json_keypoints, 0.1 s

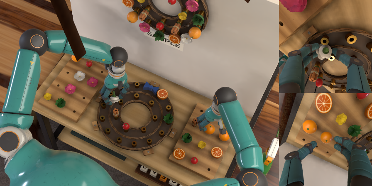R 540 -287 907, 8 7 -99, -64 77 0, 46, tips 0 -32 145, 12 31 147, -12 30 146. L 493 100 851, -16 -1 -99, 80 -58 -13, 32, tips 0 26 146, 12 -24 147, -12 -23 147. Base. Camera -285 -397 2428, 46 23 -86, 47 -88 2
{"right": {"points": [530.8, -295.3, 1026.0, 561.2, -312.4, 906.6, 519.2, -262.1, 906.7], "thumb": [0.0, -32.0, 145.3], "index": [11.5, 30.8, 146.7], "middle": [-11.5, 30.4, 146.1]}, "left": {"points": [512.4, 100.7, 969.0, 513.8, 84.8, 847.2, 471.8, 115.1, 854.0], "thumb": [0.0, 25.7, 145.5], "index": [11.5, -24.2, 146.8], "middle": [-11.5, -23.3, 146.9]}, "base": [0.0, 0.0, 0.000]}

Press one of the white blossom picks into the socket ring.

{"right": {"points": [530.8, -295.5, 1026.1, 561.1, -312.4, 906.7, 519.3, -262.4, 906.8], "thumb": [0.0, -31.2, 145.6], "index": [11.5, 30.7, 146.8], "middle": [-11.5, 30.6, 146.1]}, "left": {"points": [512.2, 101.1, 967.1, 505.6, 90.9, 846.5, 478.3, 110.6, 851.1], "thumb": [0.0, 4.6, 137.4], "index": [11.5, -8.7, 141.2], "middle": [-11.5, -8.3, 141.3]}}
